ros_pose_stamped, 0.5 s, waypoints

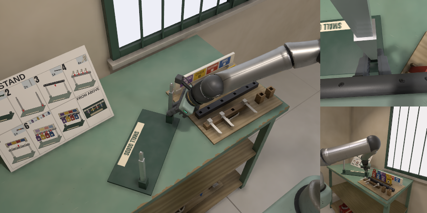R 611 125 75, 50 36 -79, 59 -81 0, 13. Camera 25 591 980, 53 -37 -76, -58 -82 0
pose: {position: {x: 0.6108, y: 0.1253, z: 0.0753}, orientation: {x: -0.900, y: -0.291, z: -0.310, w: 0.100}}
gripper: {position: 0.0133}

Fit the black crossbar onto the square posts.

pose: {position: {x: 0.6105, y: 0.1246, z: 0.0733}, orientation: {x: -0.900, y: -0.291, z: -0.308, w: 0.100}}
gripper: {position: 0.0303}
